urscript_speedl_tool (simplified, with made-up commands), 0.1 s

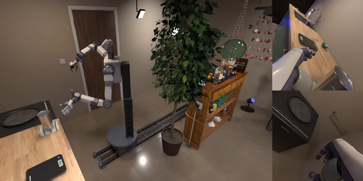R -803 546 1737, -14 96 26, -88 0 -47, 20, tips 15 22 124, 15 72 126, 6 43 74, -10 41 65, -21 39 59. L -725 722 1108, -79 18 -59, -60 1 80, 96, tips 15 22 117, 21 -117 118, 4 -116 119, -13 -117 115, -28 -114 95. Base. Camera 1801, -1 44 90, 100 2 0

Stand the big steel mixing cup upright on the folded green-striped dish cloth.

right: speedl(in_tool([0.000, 0.000, 0.000, 0.00, 0.00, 0.00]), a=5)
right: rq_move(200)
right: set_thumb([0.000, 0.000, 0.000])
right: set_index([0.000, 0.000, 0.000])
right: set_middle([0.000, 0.000, 0.000])
right: set_ring([0.000, 0.000, 0.000])
right: set_little([0.000, 0.000, 0.000])
left: speedl(in_tool([0.035, -0.004, -0.054, 0.00, 0.00, 0.00]), a=5)
left: rq_move(0)
left: set_thumb([0.000, 0.000, 0.000])
left: set_index([0.000, 0.000, 0.000])
left: set_middle([0.000, 0.000, 0.000])
left: set_ring([0.000, 0.000, 0.000])
left: set_little([0.000, 0.000, 0.000])
set_base([0.000, 0.000, 0.00])
